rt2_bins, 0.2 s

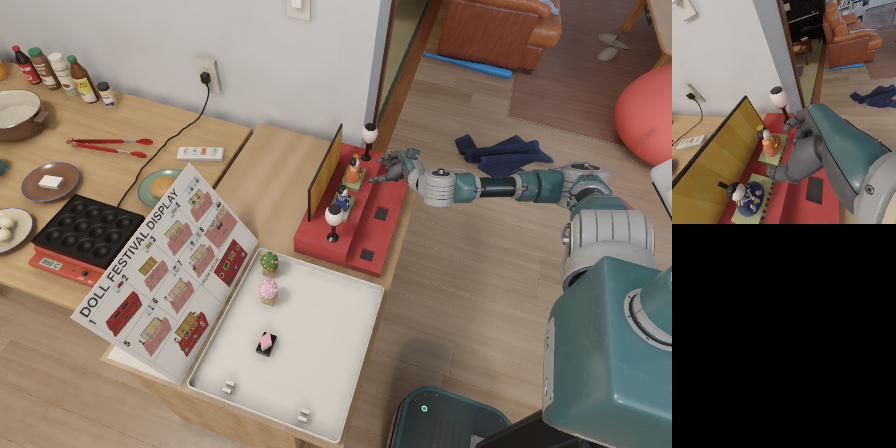R 480 -475 181, 80 -1 -60, -1 -100 1, 41, tips 15 8 125, 15 85 126, 6 44 74, -10 41 66, -22 40 59. Base. Camera 379 319 1004, 15 -57 -81, -95 -31 5

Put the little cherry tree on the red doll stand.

0 127 165 120 128 131 129 146 128 128 128 128 128 128 128 128 128 128 128 128 128 128 128 128 128 128
